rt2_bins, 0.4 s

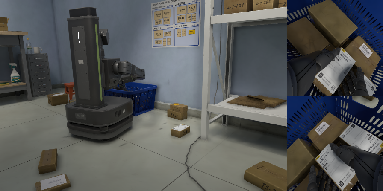R 562 152 195, 45 71 -55, 16 -66 -73, 23, tips 58 74 72, 27 105 94, 5 112 100, -17 106 95, -38 90 82. L 556 158 196, 4 -84 -54, -48 -49 73, 22, tips 58 -74 73, 26 -105 95, 4 -112 100, -17 -105 96, -38 -89 83. Base. Camera -1296 -1098 673, 86 46 -22, 47 -88 -3

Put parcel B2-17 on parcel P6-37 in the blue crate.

0 128 128 127 128 128 128 187 128 128 128 128 128 128 127 128 127 128 128 128 129 127 129 128 128 128 128 128 128 231 128 128 128 128 128 128 128 128 128 128 128 128 128 128 128 128 128 128
